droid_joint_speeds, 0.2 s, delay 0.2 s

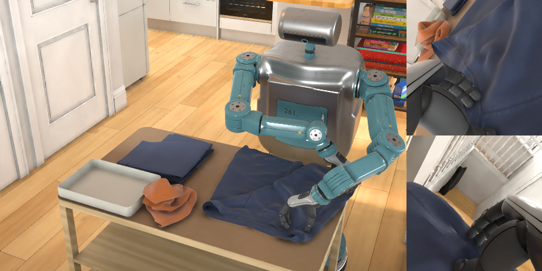R joints 88 -8 -93 91 65 -53 17, 361 215 816, 0 0 -100, 8 100 0, 34, tips 15 22 124, 21 71 126, 4 71 125. L joints 81 23 -60 54 95 -76 -70, 635 136 816, 7 0 -100, 0 100 0, 45, tips 15 -16 124, 21 -76 125, 4 -77 125. Torso joints 202. Base. Camera 1934 425 1829, -80 -38 -47, -43 90 0

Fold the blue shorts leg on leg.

[0.00, 0.00, 0.00, 0.00, 0.00, 0.00, 0.00, 0.75, 0.000, 0.018, 0.000, 0.000, -0.022, 0.000, 0.000, -0.019, -0.001, 0.00, 0.00, 0.00, 0.00, 0.00, 0.00, 0.00, 0.64, 0.000, -0.019, 0.000, 0.000, 0.028, 0.000, -0.001, 0.025, 0.000, -0.001, 0.000, 0.000, 0.00]
